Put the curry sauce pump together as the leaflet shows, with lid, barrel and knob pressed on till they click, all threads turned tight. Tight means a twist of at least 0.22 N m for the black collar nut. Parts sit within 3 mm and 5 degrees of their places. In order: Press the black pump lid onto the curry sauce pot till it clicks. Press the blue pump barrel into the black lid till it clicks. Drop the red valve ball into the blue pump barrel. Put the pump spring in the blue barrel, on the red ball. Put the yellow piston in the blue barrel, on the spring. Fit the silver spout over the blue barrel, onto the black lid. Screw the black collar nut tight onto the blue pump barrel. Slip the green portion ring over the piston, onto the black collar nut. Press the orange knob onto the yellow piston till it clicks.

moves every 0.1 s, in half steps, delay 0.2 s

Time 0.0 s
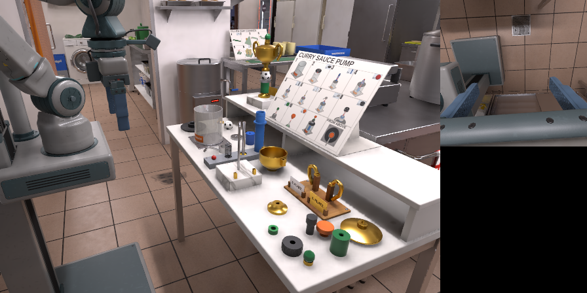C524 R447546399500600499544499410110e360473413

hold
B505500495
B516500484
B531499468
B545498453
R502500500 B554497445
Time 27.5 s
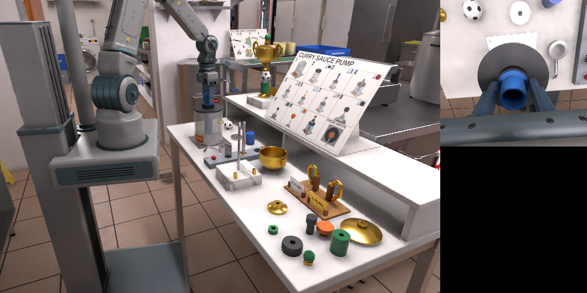C524 R489581558500600500540500408048e438465515

R500478500
R500454498
R500426498
R502420481500500500485
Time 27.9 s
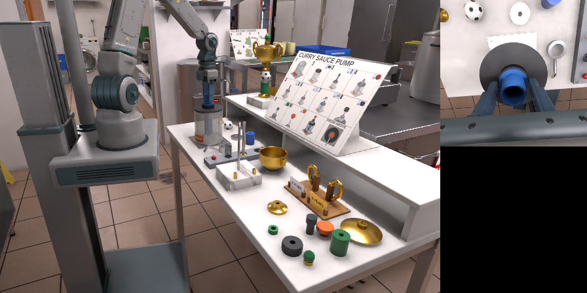C524 R489576558500600500540500408048e436463512

R505434453
R509464426
R510496405
R510524399
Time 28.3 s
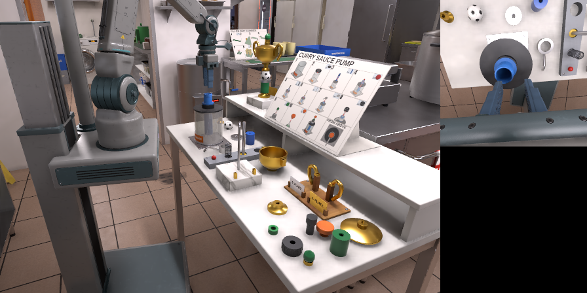C524 R490562549501600500540500408033e433458499

R511544401
R508558407
R508568414
R509576420e525510525
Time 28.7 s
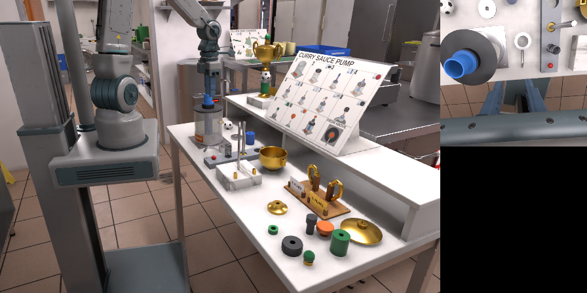C524 R492571528500600500540500408033e433457491

R509582428
R507586435
R508590438
R507592445
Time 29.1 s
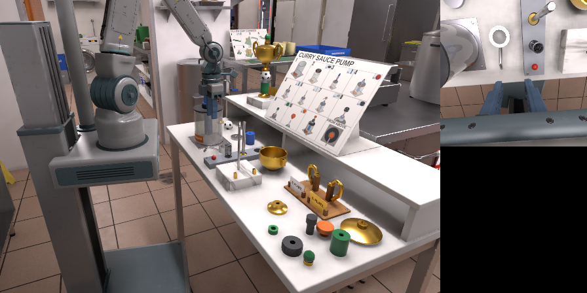C524 R494588512500600500540500408033e442460498

R505590452
R503576462500500500500
R502552475
R501528487
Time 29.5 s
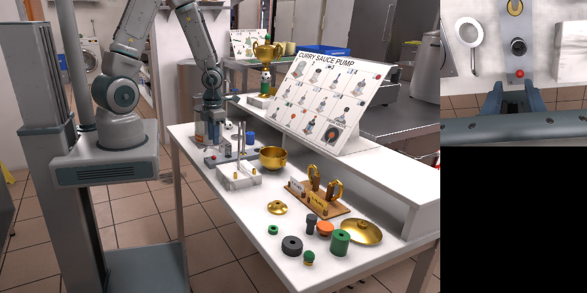C524 R495607501500600500540500408033e460468502

R499510496
R500502500
hold
hold
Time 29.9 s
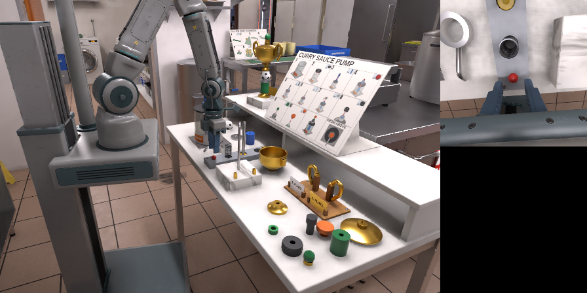C524 R495611500500600500540500408033e465470501

R500510500
R500520500
R500530500
R500532500
R498528500
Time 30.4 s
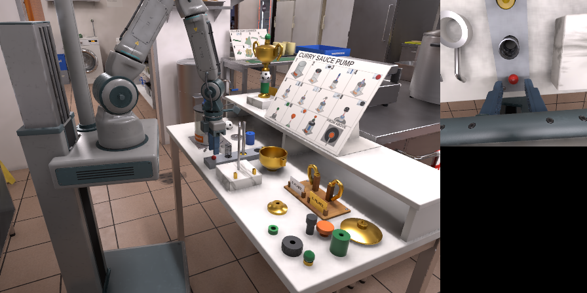C524 R495614500500600500540500408033e469472501

R498520500
R500512500
hold
hold
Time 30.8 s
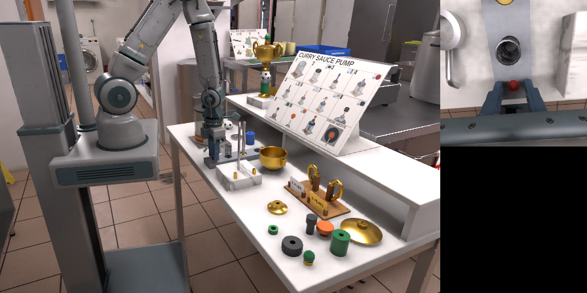C524 R495620500500600500540500408033e474475500

R498498500500500500467
hold
R500500500
hold
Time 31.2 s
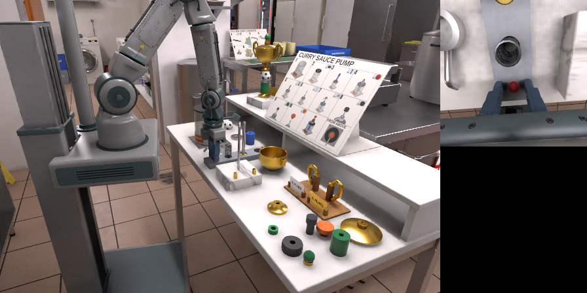C524 R495620500500600500540500408018e474475500

hold
hold
R500488500
R500470500
R499442502
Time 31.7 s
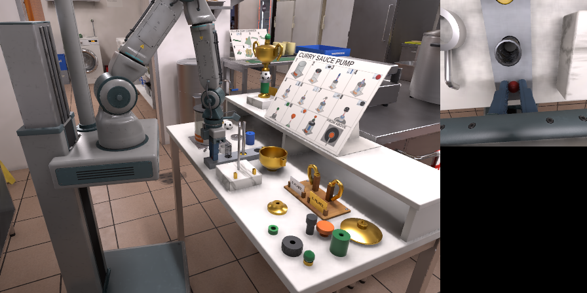C524 R495619500500600500540500408016e473475500

R500418508
R498404517
R498402525
R496402534
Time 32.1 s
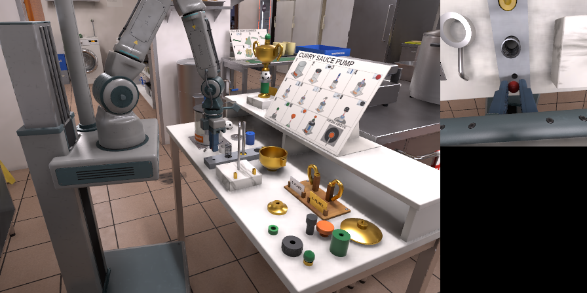C524 R495605501500600500540500408016e455465501

R496406542
R494410553
R494416561
R494424569
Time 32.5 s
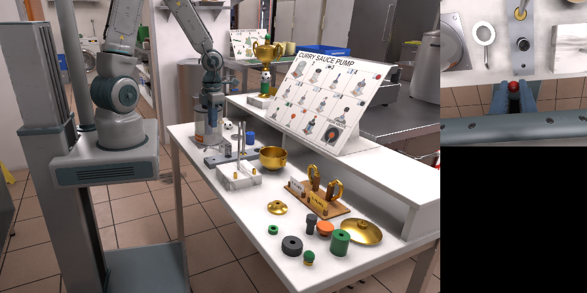C524 R494584509500600500540500408016e437458493

R494430578
R492438586
R491448591
R490460595
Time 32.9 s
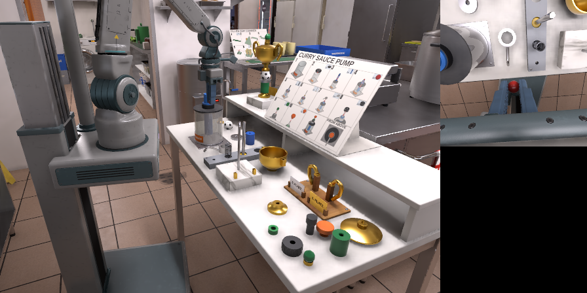C524 R492568525500600500540500408016e432456489

R489474599e500510549
R489494599
R490514593
R495534565
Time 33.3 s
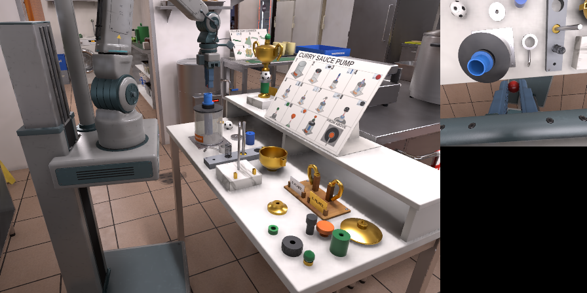C524 R490560546500600500540500408016e432458498

R497548538
R497544515
R501532504
R502516500
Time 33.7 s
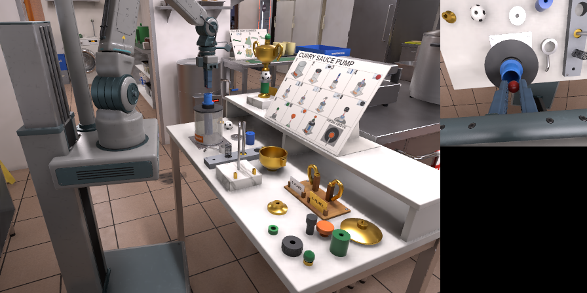C524 R488568558500600500540500408016e434462509

hold
R500500498
hold
R500500500500500500511
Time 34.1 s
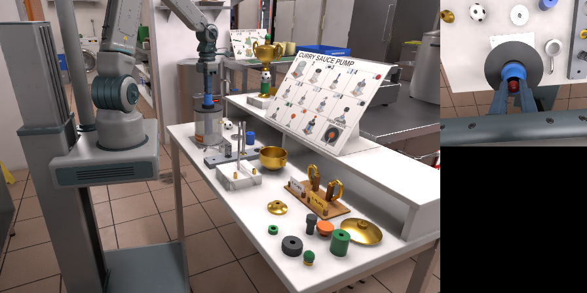C524 R488571559500600500540500408016e435462510

R500500500
hold
hold
R500498500
